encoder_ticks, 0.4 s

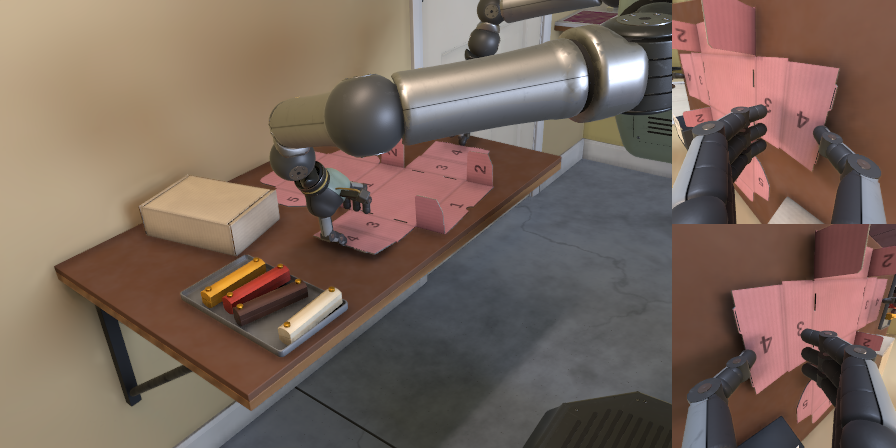R joints 78 49 -90 71 -66 30 22, 595 -249 59, -2 60 -80, -4 80 60, 53, tips 0 -42 147, 23 28 146, 0 28 146, -23 28 146. L joints 89 53 -108 87 -47 30 43, 574 215 59, 1 -60 -80, -5 80 -60, 54, tips 0 44 147, 23 -28 147, 0 -28 147, -23 -28 147. Torso joints 657. Base. Camera -146 1100 695, 57 -66 -49, -79 -61 -8
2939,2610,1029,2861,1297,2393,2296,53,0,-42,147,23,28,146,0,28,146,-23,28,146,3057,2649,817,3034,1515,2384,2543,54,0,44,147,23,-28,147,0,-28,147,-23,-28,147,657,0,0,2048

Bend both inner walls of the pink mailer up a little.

2945,2602,1062,2915,1292,2371,2357,41,0,-25,145,23,28,146,0,28,146,-23,28,146,3066,2626,847,3062,1505,2367,2592,45,0,25,145,23,-27,147,0,-27,147,-23,-27,147,657,0,0,2048
